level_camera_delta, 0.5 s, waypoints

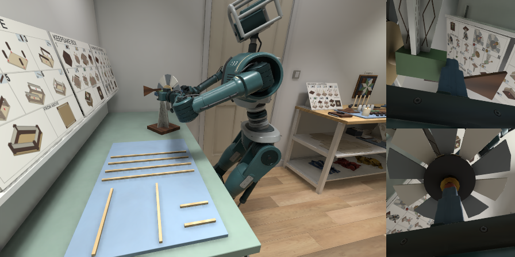R -117 185 1227, -67 -7 -73, 67 -48 -57, 0. L -220 182 1108, -75 0 67, -67 -5 -74, 0. Base. Camera 1209, 1 34 94, 100 -4 0

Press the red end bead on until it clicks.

R494500492500499500501 L507501507500502500500 B500500500
